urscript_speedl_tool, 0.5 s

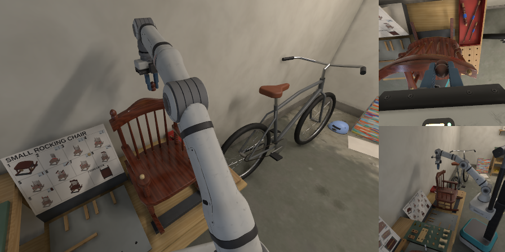R -162 343 688, -1 100 1, 82 0 58, 23. Base. Camera 907, 0 64 77, 100 0 0

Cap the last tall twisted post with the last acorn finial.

speedl(in_tool([-0.089, 0.127, 0.025, 0.00, -0.02, 0.00]), a=5)
rq_move(254)
set_base([0.000, 0.000, 0.000])
